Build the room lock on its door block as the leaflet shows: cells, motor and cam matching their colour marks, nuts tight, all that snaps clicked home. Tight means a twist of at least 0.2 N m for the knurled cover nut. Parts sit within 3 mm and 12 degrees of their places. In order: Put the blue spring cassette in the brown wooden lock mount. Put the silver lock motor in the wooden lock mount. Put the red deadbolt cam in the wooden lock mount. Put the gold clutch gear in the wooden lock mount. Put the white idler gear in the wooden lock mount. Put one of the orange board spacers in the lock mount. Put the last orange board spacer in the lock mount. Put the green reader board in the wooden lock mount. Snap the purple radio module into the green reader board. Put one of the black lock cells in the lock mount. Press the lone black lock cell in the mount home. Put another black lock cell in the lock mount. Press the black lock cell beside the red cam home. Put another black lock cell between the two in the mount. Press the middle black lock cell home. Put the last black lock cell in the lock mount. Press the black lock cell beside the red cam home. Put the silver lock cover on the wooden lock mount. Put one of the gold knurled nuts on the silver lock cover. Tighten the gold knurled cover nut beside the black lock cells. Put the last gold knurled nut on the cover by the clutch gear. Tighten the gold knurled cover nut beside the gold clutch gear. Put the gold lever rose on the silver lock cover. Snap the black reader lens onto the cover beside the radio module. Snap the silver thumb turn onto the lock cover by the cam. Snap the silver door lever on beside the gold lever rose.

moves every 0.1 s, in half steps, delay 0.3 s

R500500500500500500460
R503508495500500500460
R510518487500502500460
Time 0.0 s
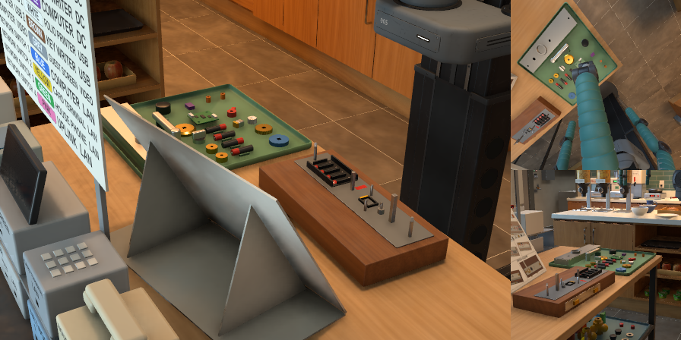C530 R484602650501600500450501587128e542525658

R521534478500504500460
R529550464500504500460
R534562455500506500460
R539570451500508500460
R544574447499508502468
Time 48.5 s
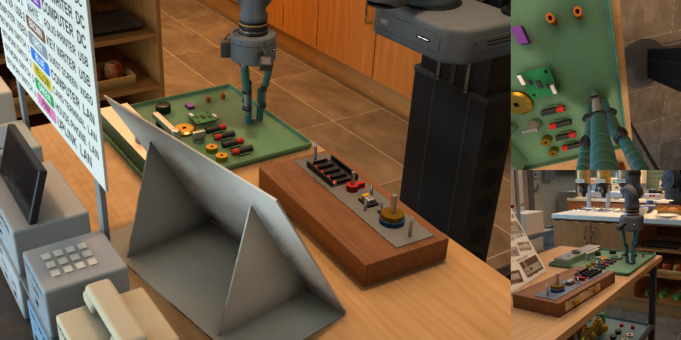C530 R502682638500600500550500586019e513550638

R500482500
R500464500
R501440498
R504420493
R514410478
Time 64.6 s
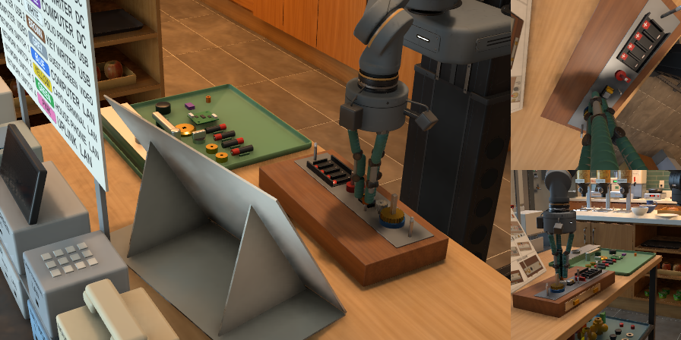C530 R552666526500600500479500598010e568554569

R500510500
hold
hold
R500500500500500500510
R500500500500500500505
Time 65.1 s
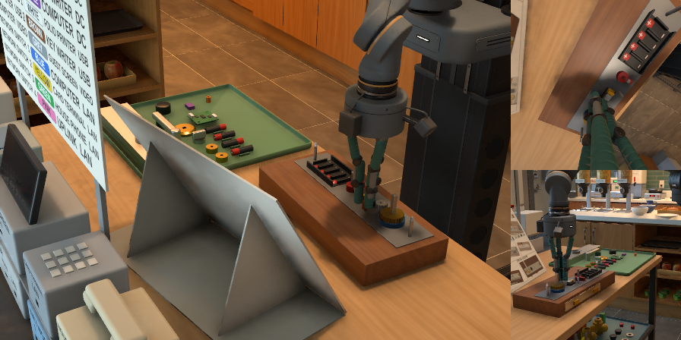C530 R552669526500600500479500598010e567556568

hold
hold
R500500500
R500486500
R500466500
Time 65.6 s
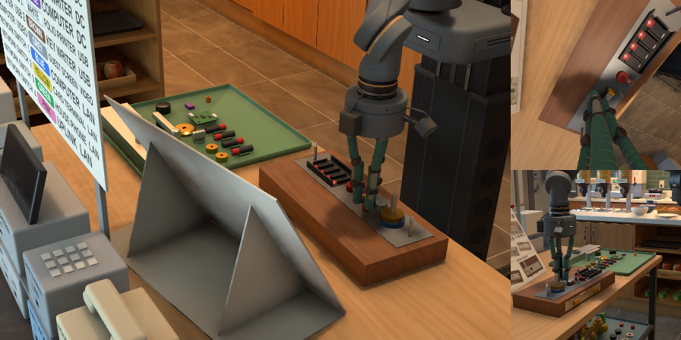C530 R552669526500600500479500598015e567556568

R498450503
R495442511
R481446535
R465458561
R455474581
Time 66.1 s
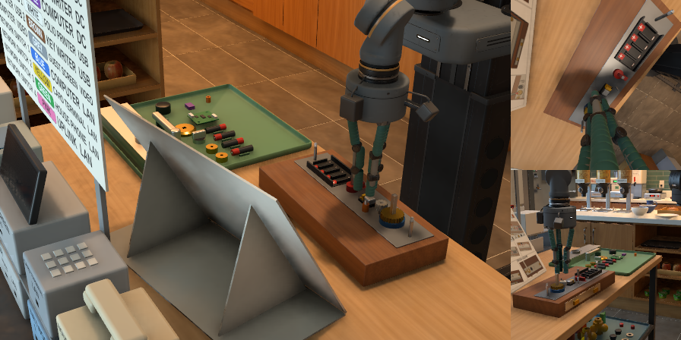C530 R552661527500600499479501598015e568552570

R452486590503498499500
R448494592e474472550
R447498594e474476550
R450500593
R449500595
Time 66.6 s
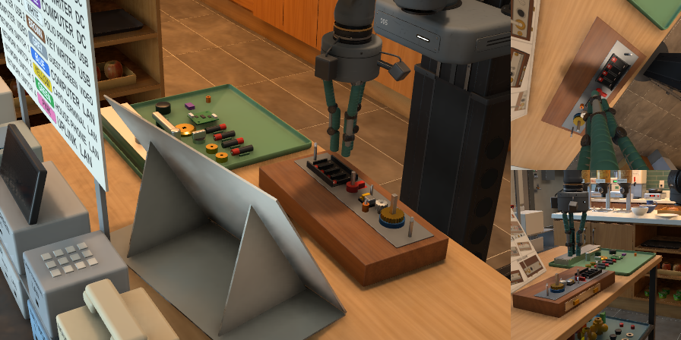C530 R541652546500600499478501598015e564540584

R449502595
R450502593502498501500
R450500593
R450500593
R449500595
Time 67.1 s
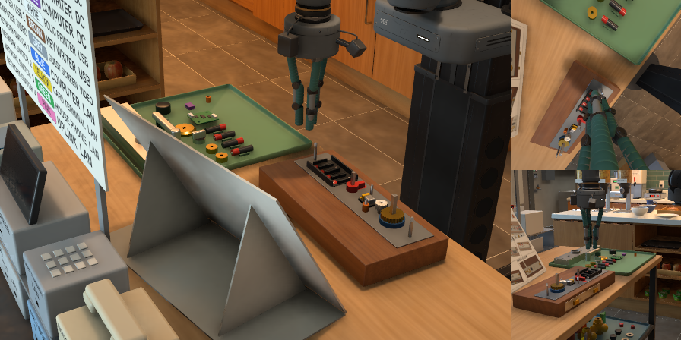C530 R527652572500600499478501598015e555534598

R447500594503498499500
R450500593
R450500593
R450500593
R449500595
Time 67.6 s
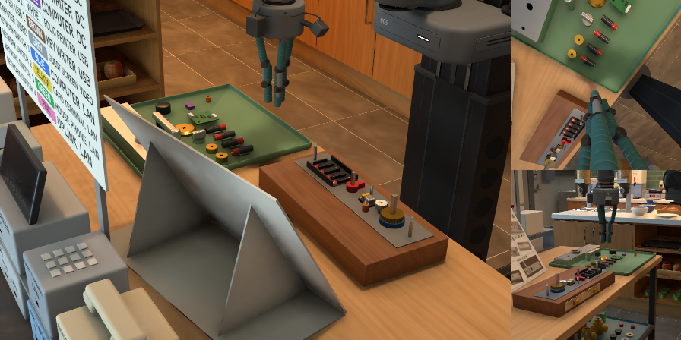C530 R512652598500600500476500597015e545532614

R449500595
R450500593502498501500
R450500593
R449500595
R449502595
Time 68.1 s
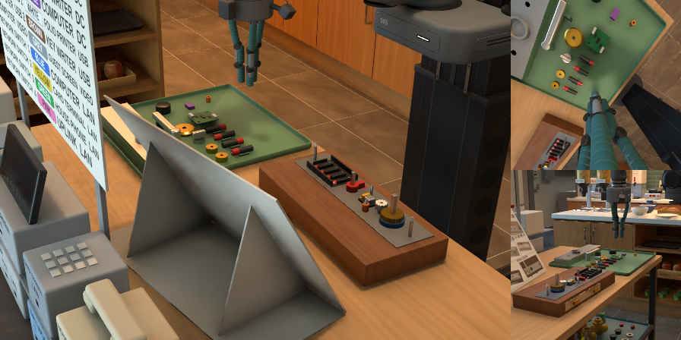C530 R498652624500600500476500597015e534532630

R450506593
R449518591500498500500
R454534587
R459554574
R466572559
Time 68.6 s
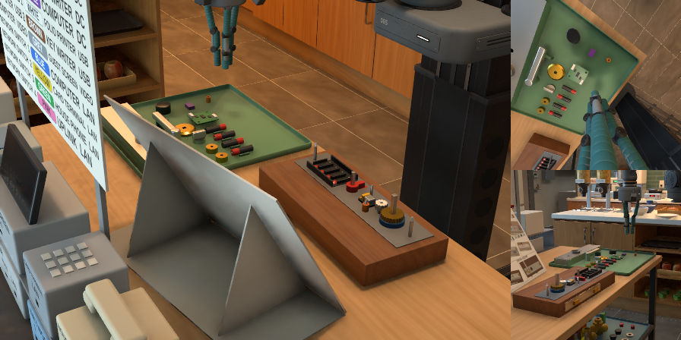C530 R484653649500600500475500597015e524534647

R478576536
R490568517
R497552505
R498534499
R499516497
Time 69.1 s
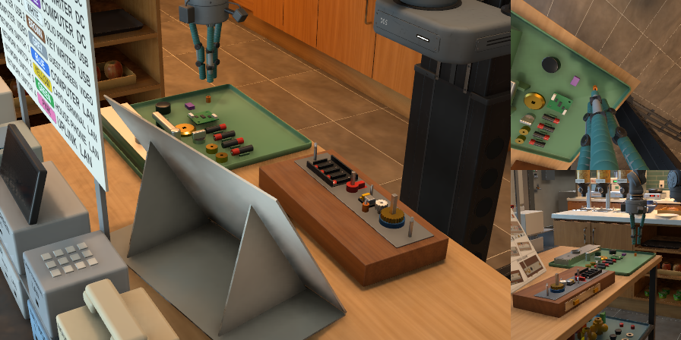C530 R475671666501600499475501597015e508547660

R500506500
hold
hold
hold
R499508497500500500509
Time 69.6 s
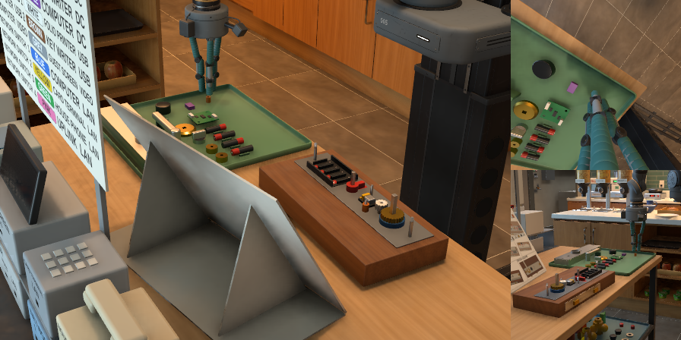C530 R475677666500600500475500597015e504552662

R499516497
R501518498
R500516500
R500510500
R500504500
hold
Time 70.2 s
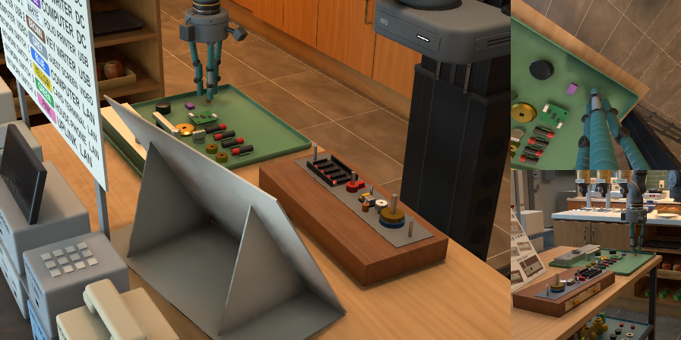C530 R475680666500600500475500597024e503554661

hold
hold
R500500500500500500476
hold
hold
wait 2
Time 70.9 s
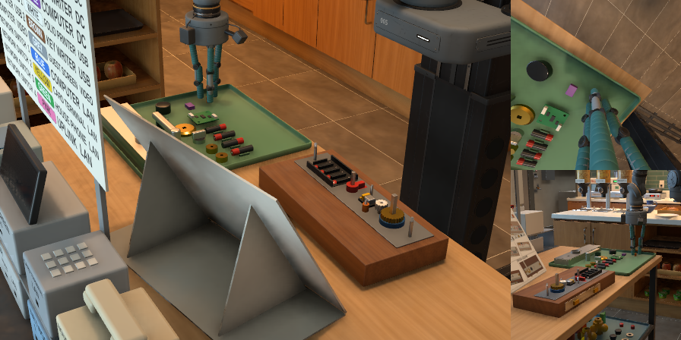C530 R475681666500600500475500597023e502555662

hold
hold
hold
R500490500
R500474500
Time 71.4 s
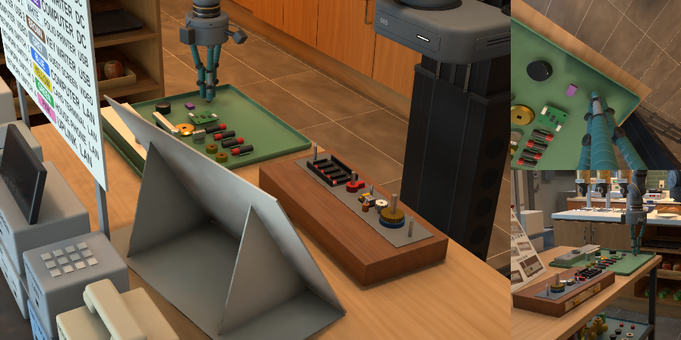C530 R475681666500600500475500597010e502555662

R504452498
R507428493500498500500
R515416476501496498500
R527416456501496498500
R541430436501496498500
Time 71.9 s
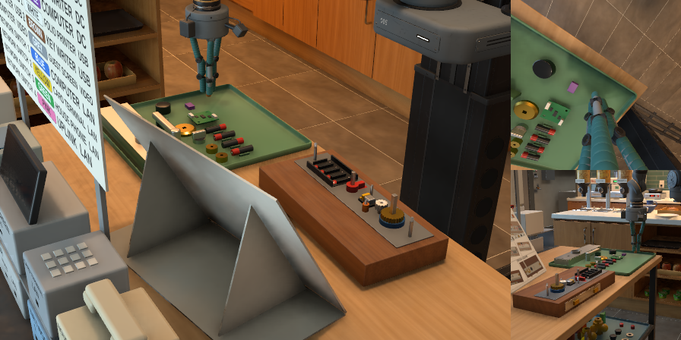C530 R475676666500600500475500597010e505551661

R551452421
R556474412499496497500
R558488406
R559496405498496499500
R559500407498494499500
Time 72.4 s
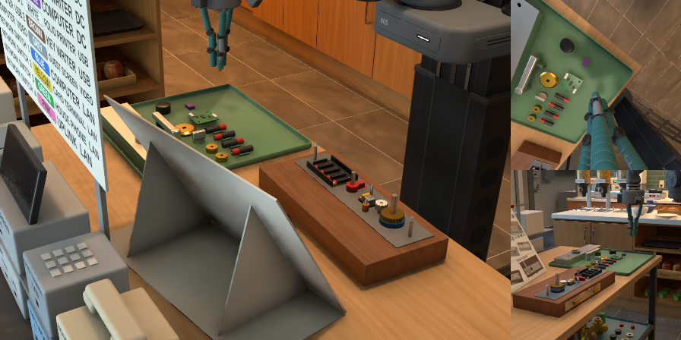C530 R484656652499600500472499596010e521536650

R559500407498494499500
R559500407500494500500
R559500407
R558500409499496497500
R559500407499494497500
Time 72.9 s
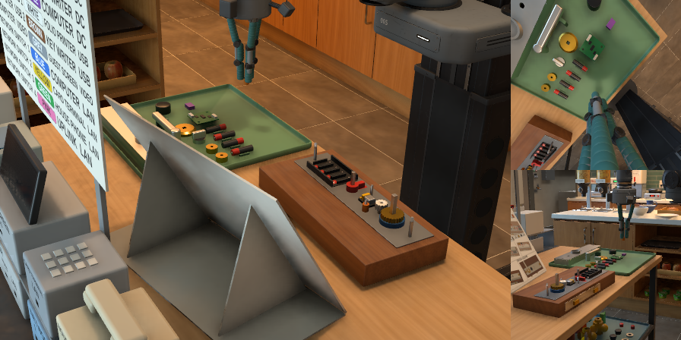C530 R500654627499600500467500594010e533531633

R558500406498494499500
R560500406498494499500
R560500406498494499500
R558500406
R559500407497496501500
